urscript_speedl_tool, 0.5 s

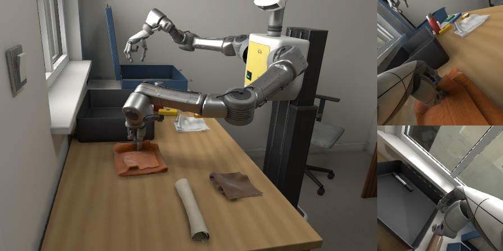R -258 268 1621, 0 100 0, -94 0 -33, 39, tips 14 23 134, 26 78 135, 7 78 135, -11 43 71. L -172 528 1100, -1 100 2, 23 2 -97, 8, tips 18 -43 131, 25 -67 135, 6 -67 134, -11 -47 60. Base. Camera 551, 2 36 93, 100 -5 0

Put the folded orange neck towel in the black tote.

speedl(in_tool([0.000, 0.000, 0.000, 0.00, 0.00, 0.00]), a=5) # right
rq_move(159) # right
set_thumb([0.000, 0.000, 0.000]) # right
set_index([0.000, 0.000, 0.000]) # right
set_middle([0.000, 0.000, 0.000]) # right
set_ring([0.000, 0.000, 0.000]) # right
speedl(in_tool([-0.001, -0.006, -0.002, 0.00, 0.00, 0.00]), a=5) # left
rq_move(254) # left
set_thumb([0.001, -0.004, -0.001]) # left
set_index([-0.001, 0.005, -0.002]) # left
set_middle([0.000, 0.002, 0.000]) # left
set_ring([0.000, 0.000, 0.000]) # left
set_base([0.000, 0.000, 0.000])
